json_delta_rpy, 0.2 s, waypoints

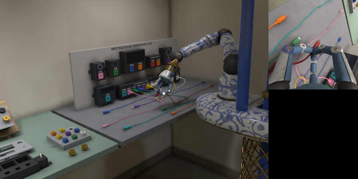R 427 171 96, 7 61 -79, 90 30 31, 1, tips 0 -10 132, 5 3 129, -8 6 133. Base. Camera -557 1262 526, 71 -65 -26, -69 -73 -5

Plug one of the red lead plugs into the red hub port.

{"arm": {"position": {"x": 25.0, "y": -39.8, "z": 10.6}, "rotation": {"roll": 0.9, "pitch": -0.1, "yaw": -10.0}, "grip": 0.00, "thumb": {"thumb_x": 0.0, "thumb_y": 12.4, "thumb_z": -8.5}, "index": {"index_x": -12.0, "index_y": -7.0, "index_z": -10.0}, "middle": {"middle_x": 17.0, "middle_y": -11.0, "middle_z": -15.0}}, "base": {"forward": 0.1, "left": 0.0, "turn_left": 0.0}}
